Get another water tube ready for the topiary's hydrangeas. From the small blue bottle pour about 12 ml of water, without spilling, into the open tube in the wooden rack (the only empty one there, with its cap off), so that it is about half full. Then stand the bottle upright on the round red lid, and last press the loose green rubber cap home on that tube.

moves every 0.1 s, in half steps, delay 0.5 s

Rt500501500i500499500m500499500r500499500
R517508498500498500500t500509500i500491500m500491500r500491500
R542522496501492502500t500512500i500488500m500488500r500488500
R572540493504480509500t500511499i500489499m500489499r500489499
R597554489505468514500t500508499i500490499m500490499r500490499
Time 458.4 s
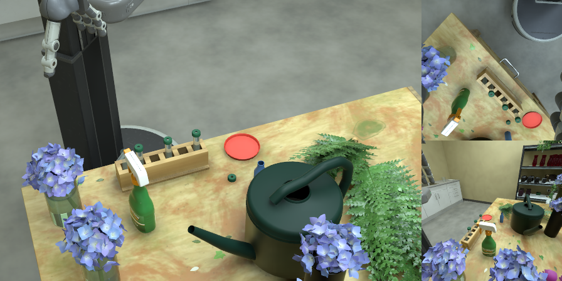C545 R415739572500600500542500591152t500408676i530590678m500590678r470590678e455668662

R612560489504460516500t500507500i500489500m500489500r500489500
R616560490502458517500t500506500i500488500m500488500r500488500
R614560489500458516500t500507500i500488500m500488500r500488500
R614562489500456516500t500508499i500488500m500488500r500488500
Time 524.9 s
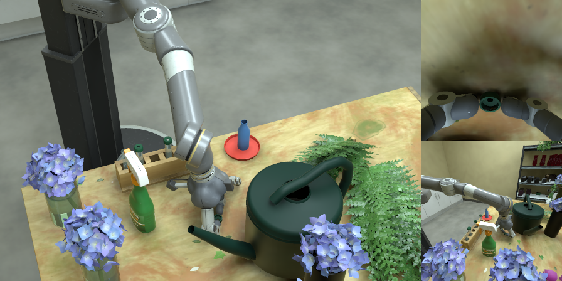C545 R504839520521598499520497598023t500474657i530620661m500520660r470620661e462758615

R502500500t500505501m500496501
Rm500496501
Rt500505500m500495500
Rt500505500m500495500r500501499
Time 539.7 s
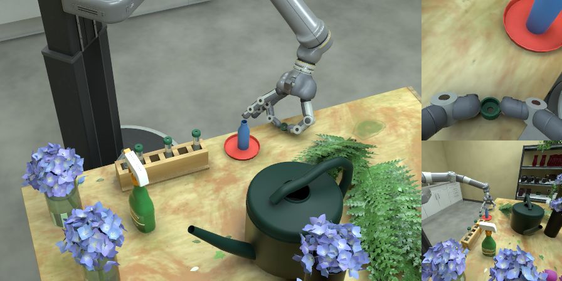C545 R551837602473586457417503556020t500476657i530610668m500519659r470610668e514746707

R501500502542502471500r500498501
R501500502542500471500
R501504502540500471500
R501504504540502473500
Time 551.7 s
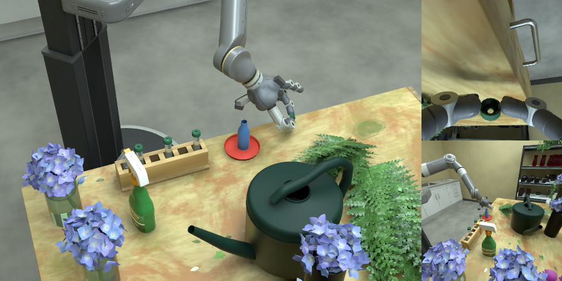C545 R558835610572569493510500599020t500476658i530609669m500519660r470609669e508719685

R501508502479522460500e508568494
R502508500483518469500e500548475
R500510498490510481500e497536472
R500512500494502490500e497522479
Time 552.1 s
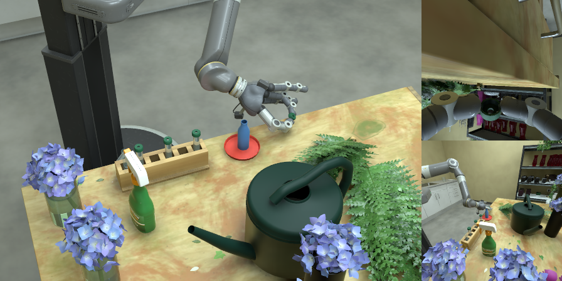C545 R559835609589536472529502596020t500476658i530609669m500519660r470609669e512733686

R501508502e497510481
R502506500i500501499r500501499e496502483
hold
hold
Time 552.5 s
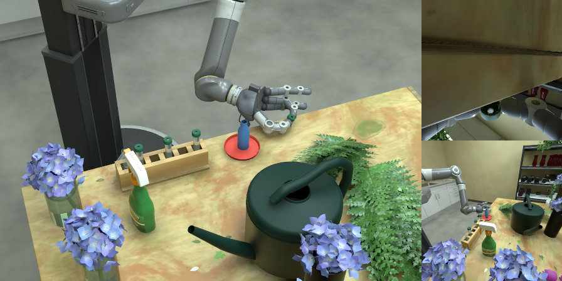C545 R559836608589510456544505590020t500476658i530609669m500519660r470609669e513742684

hold
hold
Rt500501500m500497499
Rm500499500
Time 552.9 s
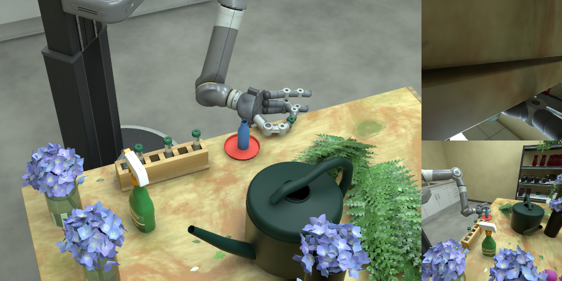C545 R559838608589505454545505589020t500476658i530609669m500519660r470609669e512745680

Rt500499500m500501500
Rt500498500m500502500
Rt500496500m500503500
Rt500495500i500501499m500505499r500501499
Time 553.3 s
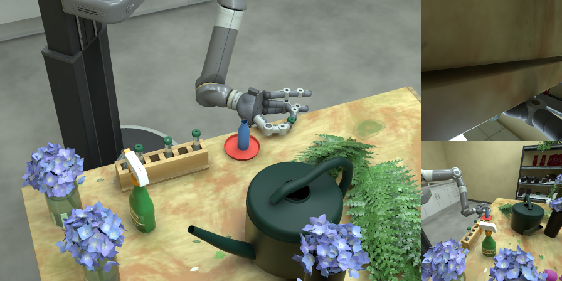C545 R559838608589505455545505589020t500476658i530610668m500519660r470609668e512745680

Ri500508495m500506500r500508495
Rt500498500i500511492m500504500r500510493
Ri500510492m500502500r500510493
Ri500505495r500508494
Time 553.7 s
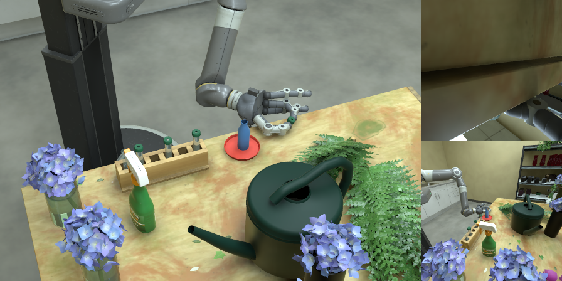C545 R559838608589505455545505589023t500475658i530610668m500521661r470610668e512745680

Ri500505496
Rr500502498
Rr500501499
Ri500504496r500502498
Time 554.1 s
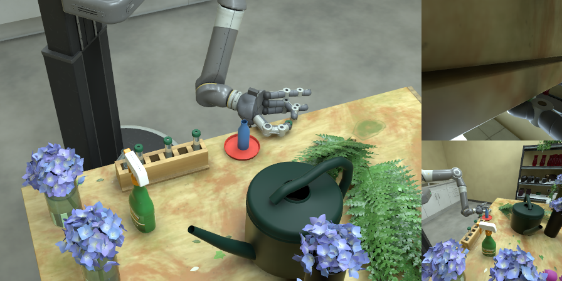C545 R559838608589505455545505589032t500471658i530618663m500526660r470616664e512745680

Ri500503497
Ri500503497
Ri500505496
R500498500
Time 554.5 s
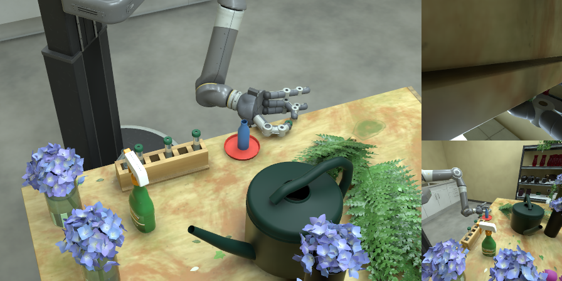C545 R559838608589505455545505589033t500471658i530621660m500527660r470623659e512745680

R500490500503500505500i500502498e496474491
R500482500506498510500e490446475
R498480500513492522500e479414462
R498486500518484533500
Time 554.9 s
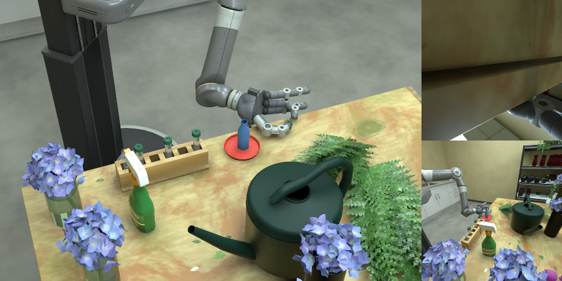C545 R559838608589505455545505589033t500471658i530621660m500527660r470622659e512745680

R498488500521478540500
R498492501521474540500
R496494499518474542500
R496496499516474543500e469434492
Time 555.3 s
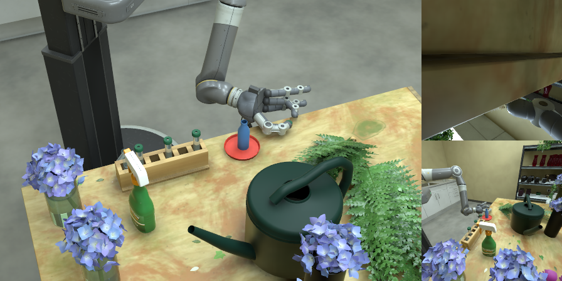C545 R559835609589511456544505590033t500471658i530625657m500527660r470622659e510734675

R498496500512472542500
R500496500508472543500
R499496498505472545500
R499498498501472544500e496484509
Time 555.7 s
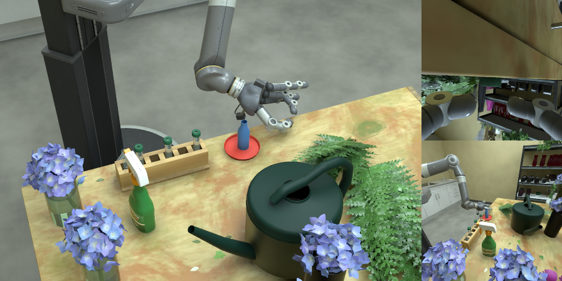C545 R559834609588538472529502596033t500471658i530625657m500527660r470622659e504718670

R497498497500472541500
R500500500498470541500e521520530
R500500500494468542500
R501500504492468541500
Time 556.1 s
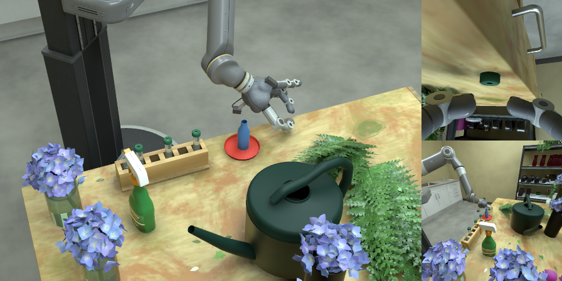C545 R558834610572569496506500600033t500471658i530625657m500527660r470622659e497704669

R500500502490470539500
R500502502489468536500
R501504502487466536500
R501504502486468532500
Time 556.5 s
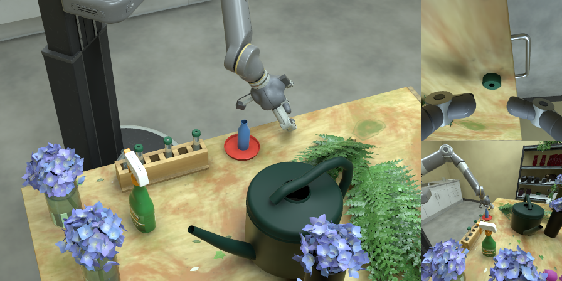C545 R556834609550586507486500599033t500471658i530625657m500527660r470622659e499705672

R500506502488472524500
R500508502490478516500
R500506500494490509500
hold
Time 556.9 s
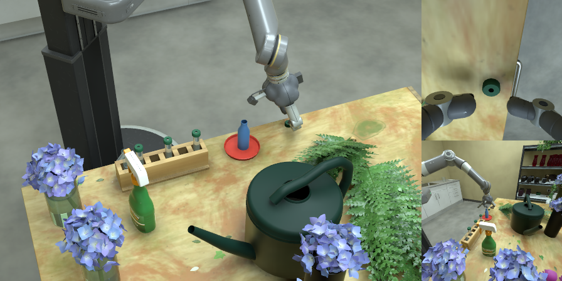C545 R556834609518598507459501591033t500471658i530625657m500527660r470622659e506715680

R500500500500500500500
hold
hold
R500504500
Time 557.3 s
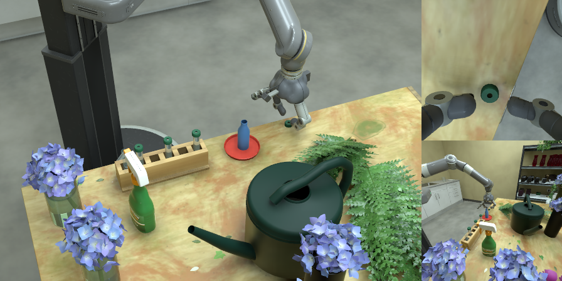C545 R555835609501600501443500582033t500471658i530625657m500527660r470622659e508720683

R499510498
R499516498
R500518500
R500516500
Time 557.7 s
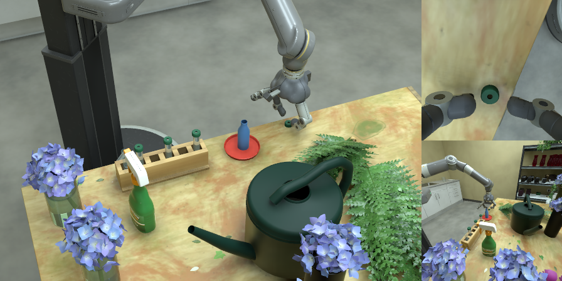C545 R555835609500600500442500582033t500471658i530625657m500527660r470622659e509720683

R500512500
R500508500
R500506500
hold
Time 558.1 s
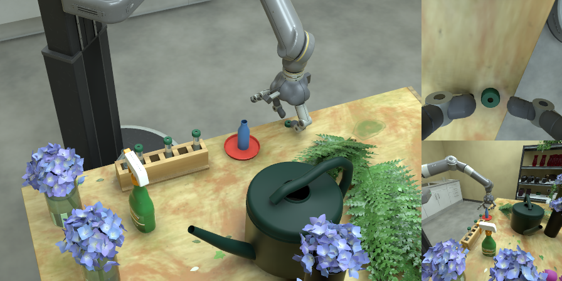C545 R555838609500600500442500582033t500471658i530625657m500527660r470622659e509722683

hold
Rt500505500m500495500r500502498
hold
hold
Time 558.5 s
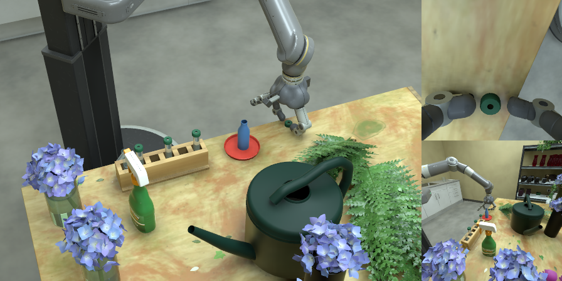C545 R555840609500600500442500582033t500471658i530625657m500527660r470622659e509723682

R500504502t500503500m500496500
Rm500496500
Rt500503500m500496500
Rt500503500m500499500
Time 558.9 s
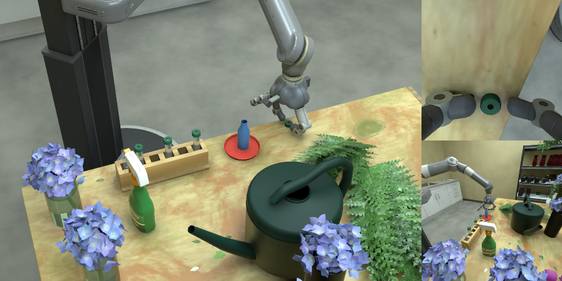C545 R555840609500600500442500582029t500472658i530625657m500525660r470622659e509723682

Rt500500499i500499501m500499500r500502498
Rt500500499i500494505m500498499r500499501
Rt500501499i500493506m500496499r500497502
Ri500492506r500497503
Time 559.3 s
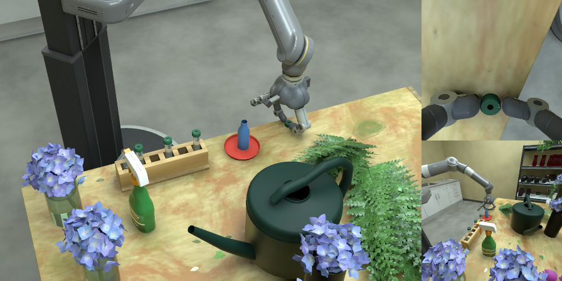C545 R555840609500600500442500582022t500475658i530625657m500521659r470622660e509723682

Ri500492506m500497500r500497502
R500502500t500502500i500493505r500494504
R500496500i500493505
R500488500r500494504
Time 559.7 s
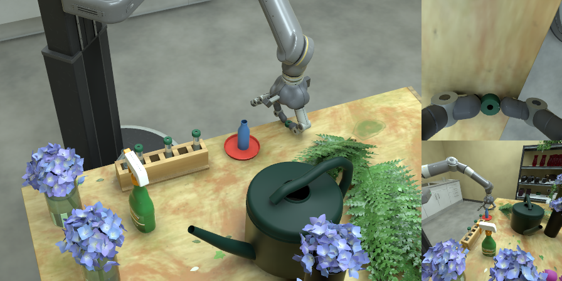C545 R555840609500600500442500582020t500476657i530621660m500520659r470620661e509724682

R500476500t500503500m500497499r500495503
R500462498t500502500i500499500r500497502
R497442489i500501499
R490422475
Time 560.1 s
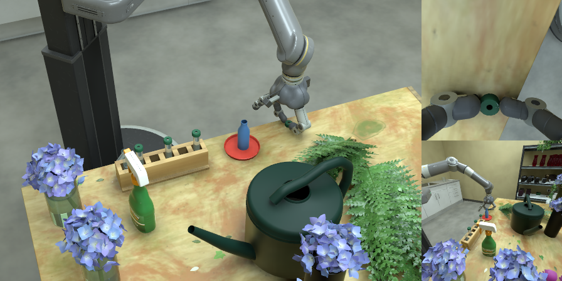C545 R555840609500600500442500582020t500476657i530612667m500519660r470614665e509723682

R478412457r500501500
R465412444
R450422436504504501500
R436436433503506503500
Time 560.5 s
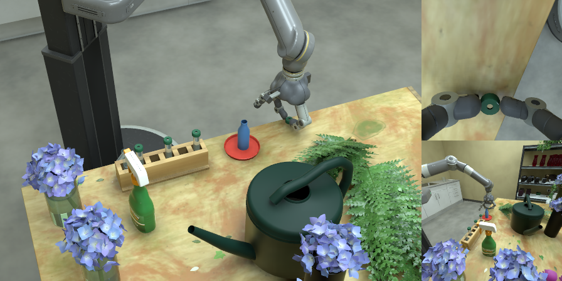C545 R555834609500600500442500582019t500476658i530608669m500519660r470609668e508718683

R423452429501504502500r500501499
R416464432502504500500
R406474439502506500500
R400478446501508502500r500499500
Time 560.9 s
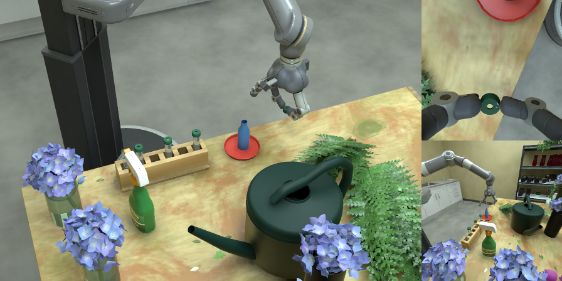C545 R549815598500600500443500582019t500476658i530610668m500519660r470611668e503709677

R397484452501506502500
R396488455501506502500
R393494459501506502500
R392498463502506500500
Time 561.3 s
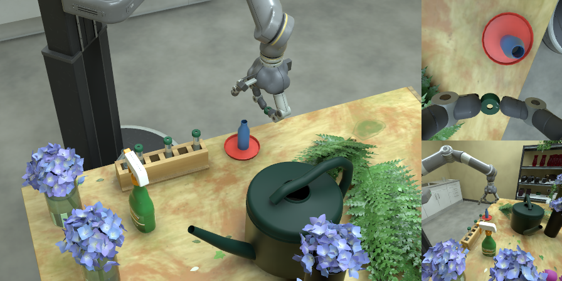C545 R532804583500600502446498584019t500476658i530610668m500519660r470611668e496703668

R391500467502506500500
R388500470501506502500
R387500474500506502500
R390502477
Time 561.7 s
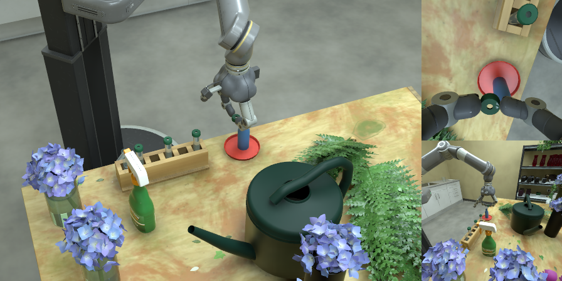C545 R508801572498600503450497587019t500476658i530610668m500519660r470610668e490698660

R394508480500504500500
R401516484
R422518489500502502500
R448516493500502502500
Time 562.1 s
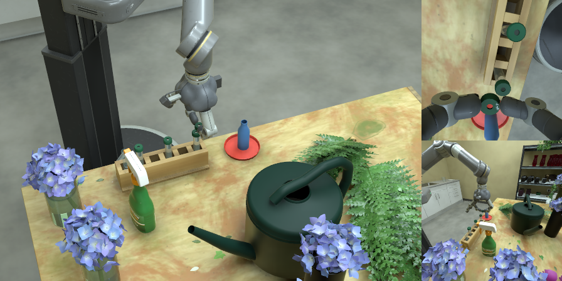C545 R484801565498600504454495589019t500476658i530610668m500519660r470610668e482695653

R476508498
hold
R500500500
hold
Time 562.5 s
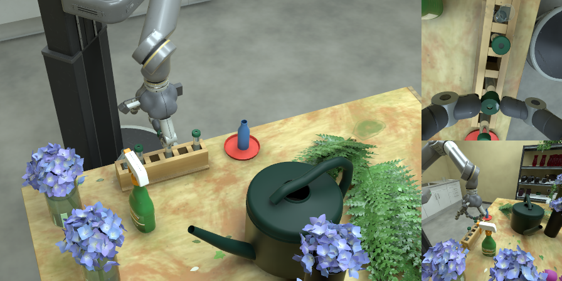C545 R463803561499600504456496590019t500476658i530610668m500519660r470610668e477694647

R498500500
R491500496
R482504491
R478508490
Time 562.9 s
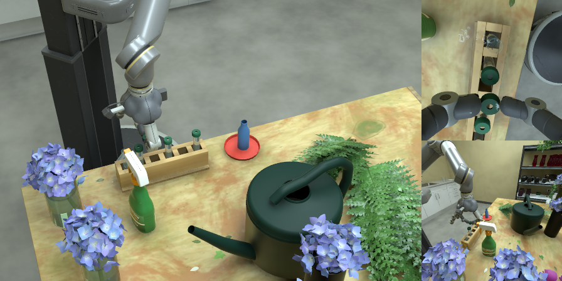C545 R456805560498600504457495590019t500476658i530610668m500519660r470610668e475695645

R480512491
R485512492
R493510496
R498508500
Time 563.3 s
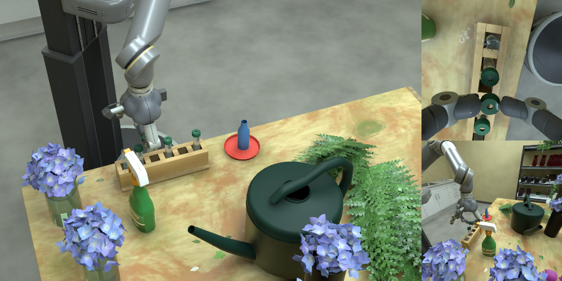C545 R455805559498600504457495590019t500476658i530610668m500519660r470610668e474695644

R500506500
R500506500
R500506500
R500506502
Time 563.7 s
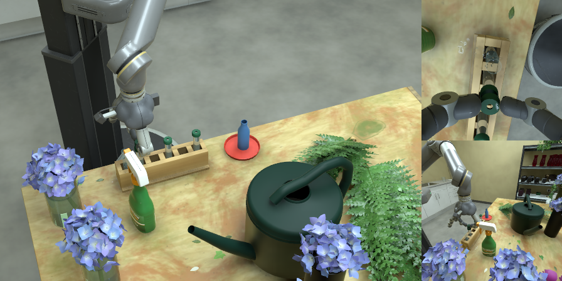C545 R451808557498600504457495590019t500476658i530610668m500519660r470610668e473696641

R500508502
R500510500
R500510500
hold
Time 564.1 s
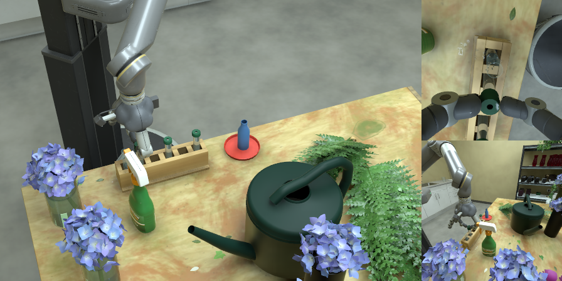C545 R450809557498600504457495590019t500476658i530610668m500519660r470610668e473697640

hold
Rm500496499r500500501
Rt500503499i500498501m500493497r500498502
Rt500504499i500493504m500491497r500492504
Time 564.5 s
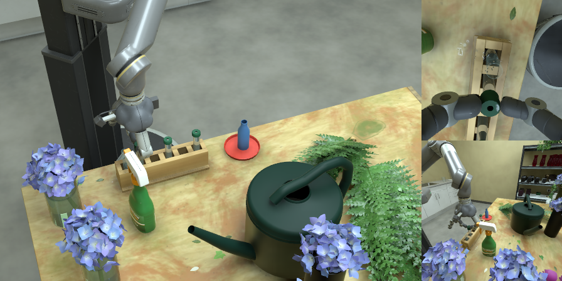C545 R450810557498600504457496590019t500477657i530610668m500519659r470610668e473698640

R500502500i500492505r500494503
R500496500i500492505r500493504
R498492500499500504500i500492504r500492504
R498488500496500509500
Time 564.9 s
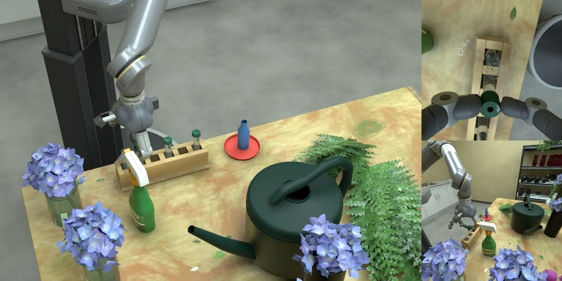C545 R450810557498600504457496590019t500477657i530610668m500519659r470610668e473698640

R496490501491500518500t500504499i500496502m500495498r500495502
R494492500487500528500t500502499i500501499m500497499r500501500
R492496500485500533500t500503499i500505497r500505498
R490500498485500533500m500495498r500505497
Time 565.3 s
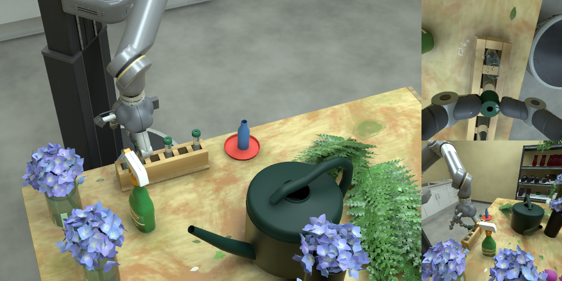C545 R450810557498600504457495590018t500476658i530601673m500518659r470602673e473697641

R490502498486500532500t500504498i500502499m500494497r500502499
R490502498487500528500i500498501r500498501
R494500499491498520500t500505498i500496502m500493496r500496502
R498500500495500513500t500504498i500496503m500494497r500495502
